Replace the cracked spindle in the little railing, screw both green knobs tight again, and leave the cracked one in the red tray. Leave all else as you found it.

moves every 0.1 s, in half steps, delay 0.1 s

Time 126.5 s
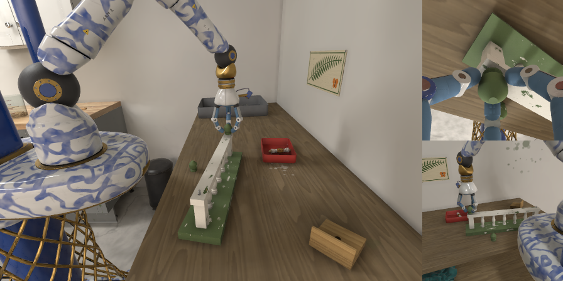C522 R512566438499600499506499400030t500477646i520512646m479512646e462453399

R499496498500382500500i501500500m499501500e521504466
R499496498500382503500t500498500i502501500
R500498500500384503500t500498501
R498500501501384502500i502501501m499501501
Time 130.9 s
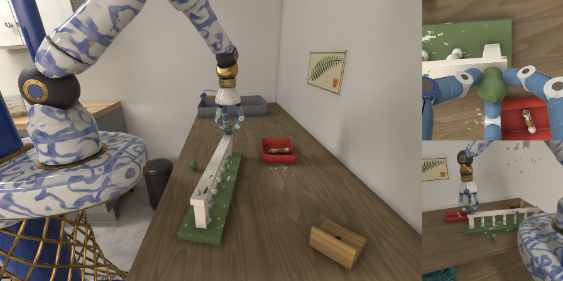C522 R512565438499600500587501549024t500480646i517510646m483510646e471457385

R500498500500616500500
R500498500499618498500
R500498500497618500500
R500498500500616500500
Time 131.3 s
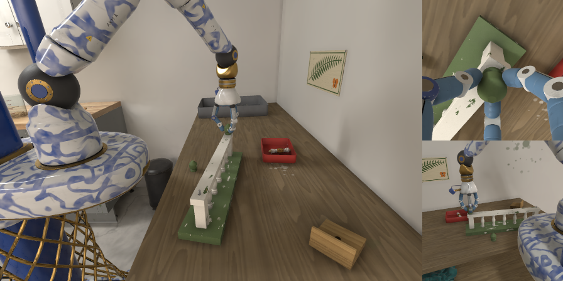C522 R512566438499600500593501463024t500480646i517510645m483510646e466454392

R500498500500616500500
R500496500499618498500e484494524
R500496500499618498500
R499498498500616500500
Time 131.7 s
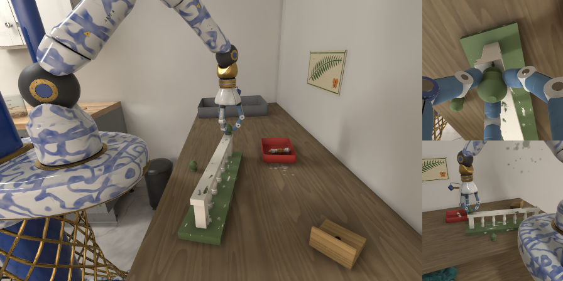C522 R512566438499600500540500409024t500480646i517510645m482510646e463453397

R500496500500616500500
R500496500497610500500
R498496501499568498500
R498498501500524500500
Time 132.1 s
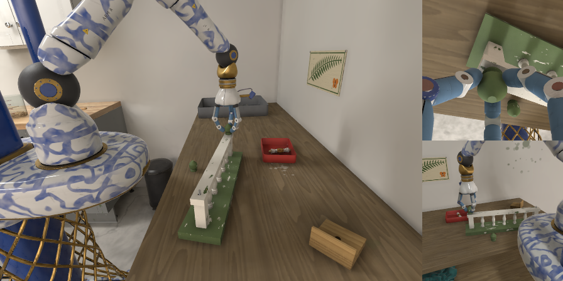C522 R512566438499600500451499413024t500480646i517510645m482510646e459452403

Rt500510495i488493494m513492493
Rt500508496i491494496m510493495
hold
hold
